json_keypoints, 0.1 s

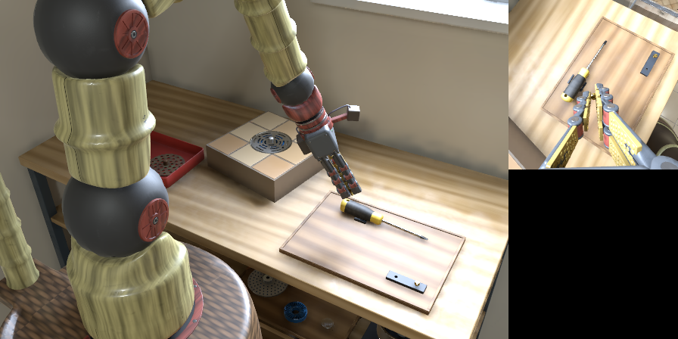R 585 -61 138, 26 -36 -90, -82 -58 0, 8. Base. Camera -289 -450 849, 66 48 -57, 57 -82 -3
{"arm": {"points": [553.7, -17.5, 245.9, 596.0, -52.8, 138.4, 573.3, -68.9, 138.4]}, "base": [0.0, 0.0, 0.000]}

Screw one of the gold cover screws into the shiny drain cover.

{"arm": {"points": [578.0, 40.9, 245.0, 623.1, 11.2, 137.0, 605.5, -8.0, 138.1]}, "base": [0.0, 0.1, 0.000]}
